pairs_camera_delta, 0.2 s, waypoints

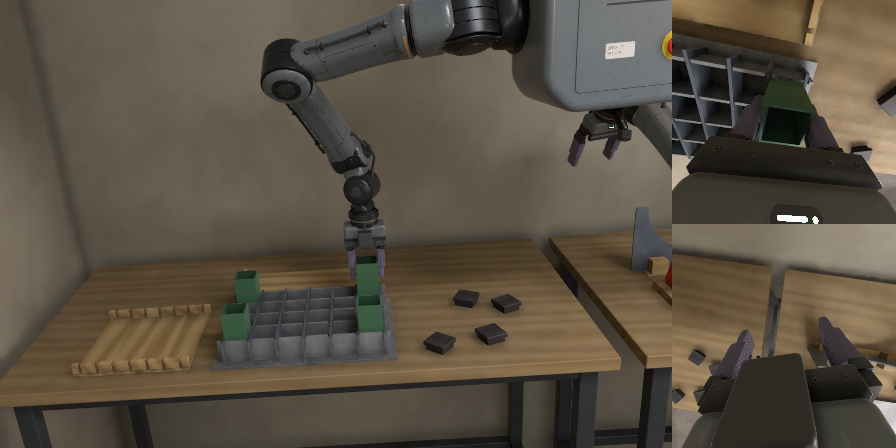R 640 -170 1641, -4 71 71, 95 -20 25, 94. L 73 113 1536, 7 94 33, 100 -6 -4, 55. Base. Camera 742, -8 -94 -34

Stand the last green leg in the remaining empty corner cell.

R: position x=+0 y=+0 z=+0 rotation rx=-0.2 ry=-0.1 rz=-0.1 | L: position x=+1 y=+12 z=+4 rotation rx=+0.6 ry=+0.1 rz=-0.4 grip=-10 | base forward=+0 left=+1 turn_left=+0.0
